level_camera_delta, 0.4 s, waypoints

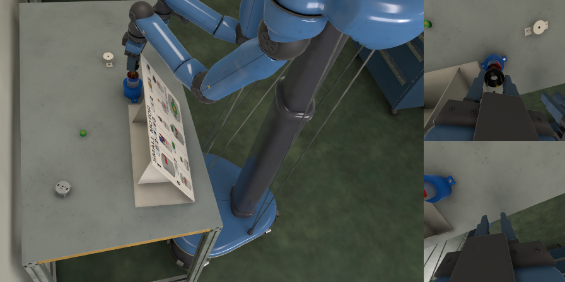R -25 1073 1201, -1 100 0, 0 0 100, 28. L -109 1041 1036, -11 99 3, 23 0 97, 43. Base. Camera 1198, 13 81 57, 99 -16 0

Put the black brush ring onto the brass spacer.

R500500500 L500511500501499500490 B500500500
